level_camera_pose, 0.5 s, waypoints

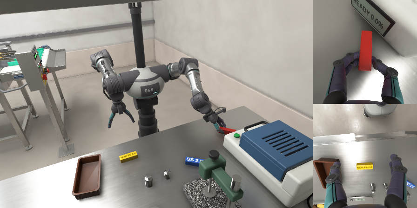R -171 472 645, 0 100 0, 92 0 38, 83, tips 0 -50 96, 8 49 97, -8 49 97. L 265 566 685, 59 77 -24, -38 0 -93, 15, tips 0 14 96, 8 -13 97, -8 -12 97. Camera 593, -3 52 86, 100 6 0
R457618411500600500592500538083t500500500i500500500m500500500 L566642421559577476462500407015t500500500i500500500m500500500

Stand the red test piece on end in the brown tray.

L521638412541577451423500436000t500485494i500511496m500512495
